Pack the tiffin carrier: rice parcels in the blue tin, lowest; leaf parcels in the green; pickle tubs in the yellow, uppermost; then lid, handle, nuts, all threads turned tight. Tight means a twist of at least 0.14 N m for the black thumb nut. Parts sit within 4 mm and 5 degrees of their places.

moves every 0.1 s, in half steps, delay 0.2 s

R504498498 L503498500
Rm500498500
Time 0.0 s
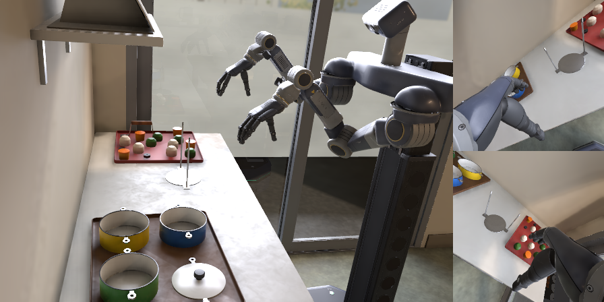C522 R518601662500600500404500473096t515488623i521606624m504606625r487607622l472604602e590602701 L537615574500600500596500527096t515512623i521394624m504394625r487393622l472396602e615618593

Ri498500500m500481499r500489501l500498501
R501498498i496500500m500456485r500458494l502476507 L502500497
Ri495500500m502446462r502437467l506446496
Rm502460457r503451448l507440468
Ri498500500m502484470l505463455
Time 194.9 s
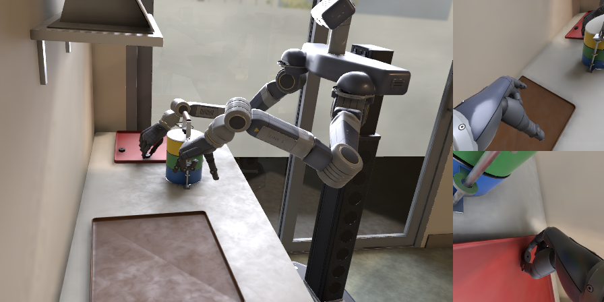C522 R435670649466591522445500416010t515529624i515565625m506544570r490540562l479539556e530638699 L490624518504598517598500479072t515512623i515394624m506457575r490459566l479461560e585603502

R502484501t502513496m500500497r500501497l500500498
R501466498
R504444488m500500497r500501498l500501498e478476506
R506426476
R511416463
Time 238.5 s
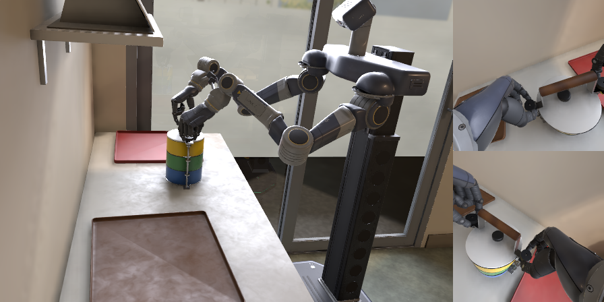C522 R471626633508597476404500471011t515529624i515567625m506543568r490540560l479540555e536621700 L480625591494597524596499529011t516472624i515435625m507457569r490460561l479460555e563606538

R506498499502582501500t501504499i500495499m500500499r500500499l500500499 L497496500502582501500t499492498i501507498m500500498r500500499l500500499
R504498498502548501500t500501500i500499500m500499501r500500501l500499501e485484468 L498496499502548501500t499498500i500501500m500500501r500500501l500500501
R503498500501504498500t500499500i500502500 L500498500502506501500t500501500i500499500
R500498503501456498500t501498500i500503500r500500501 L504498501500458500500t500502500i500497500
R499498502500424500500 L507498501500422500500t500502499i500496500
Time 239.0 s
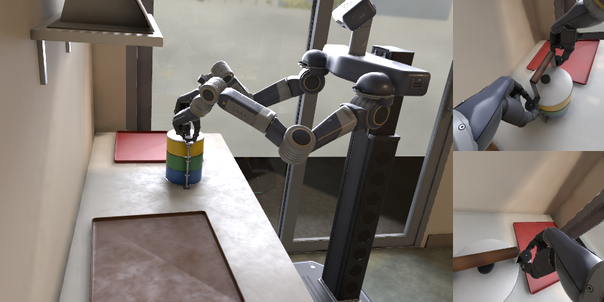C522 R471626632488596476410499544011t514529624i516566625m506544566r491541559l478540553e532620691 L480625591512597523590499457012t517473625i515435625m507457566r490460558l478460553e563604537

R499498502500410500500 L509500502500408500500
R497500500500404500500t500499500m500500501r500500501l500500501e509494537 L506500502500406500500t500502500m500500501r500500501
R496500499500400500500t500498500m500500503r500500502l500500502 L505500504500404500500t499501500m500500504r500500502l501501502
R496498499498398499500m500500504 L505498504500398500500m500500505l501501504
R498496496497402500500m500500504r500499504l501499503 L506498505499402502500t499500500m500500502r500500502
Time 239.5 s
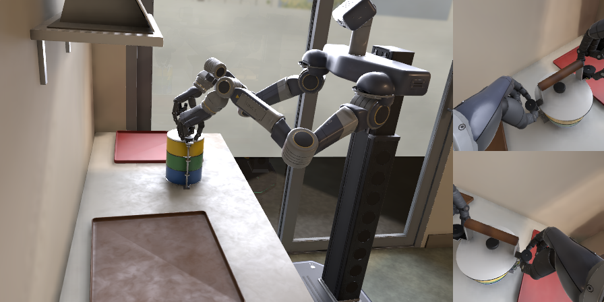C522 R471626632506597476402501479015t515527624i516569625m506543567r491541560l478540554e536621700 L480625591495597525598499521017t517476624i515431625m507457568r490460560l478460554e564605536

R501496496496438502500t500499500m500500504 L506498502497438500500m499500502r500500502
Ri499500500m500500502l501499502 L506498499498478499500m499500502r500500502l500500502
R506498499500496500500m500500502r499500502l500500502 Lr500500502
Lm500499502r500500502
Lr500500502
